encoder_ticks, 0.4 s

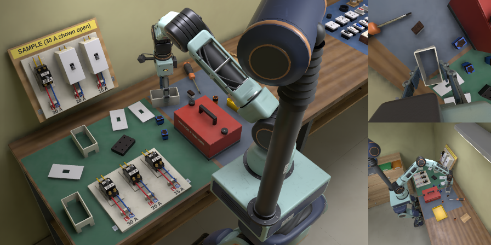R joints -18 55 -33 83 34 52 90, 605 -35 850, 0 0 -100, -90 43 0, 56. Torso joints 365. Base. Camera -399 664 1920, 55 -44 -71, -62 -79 1
1847,2675,1670,2994,2438,2643,3071,56,365,0,0,2048

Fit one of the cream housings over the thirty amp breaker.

1841,2656,1662,2997,2430,2658,3076,47,365,0,0,2048
